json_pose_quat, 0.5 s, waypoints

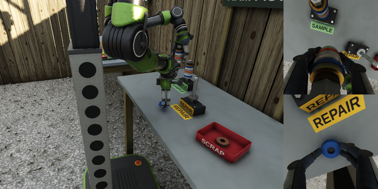R 247 -26 44, 0 -1 -100, -25 -97 1, 42, tips 0 -30 145, 12 29 146, -12 30 146. L 394 127 228, 0 0 -100, 26 -97 0, 42, tips 0 26 151, 12 -32 152, -12 -34 152. Base. Camera -107 -807 520, 25 86 -45, 96 -27 2
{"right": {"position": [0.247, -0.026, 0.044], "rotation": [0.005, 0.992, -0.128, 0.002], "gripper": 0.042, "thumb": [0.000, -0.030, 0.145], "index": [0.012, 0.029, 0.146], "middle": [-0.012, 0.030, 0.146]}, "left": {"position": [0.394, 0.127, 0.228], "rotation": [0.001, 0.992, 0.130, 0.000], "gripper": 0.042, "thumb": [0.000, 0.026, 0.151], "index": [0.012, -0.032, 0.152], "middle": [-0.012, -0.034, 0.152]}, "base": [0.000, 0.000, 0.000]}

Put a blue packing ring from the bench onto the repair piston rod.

{"right": {"position": [0.342, -0.049, 0.218], "rotation": [0.010, 0.992, -0.128, 0.000], "gripper": 0.027, "thumb": [0.000, -0.015, 0.141], "index": [0.012, 0.017, 0.143], "middle": [-0.012, 0.018, 0.143]}, "left": {"position": [0.394, 0.127, 0.230], "gripper": 0.027, "thumb": [0.000, -0.001, 0.143], "index": [0.012, -0.010, 0.147], "middle": [-0.012, -0.012, 0.148]}}
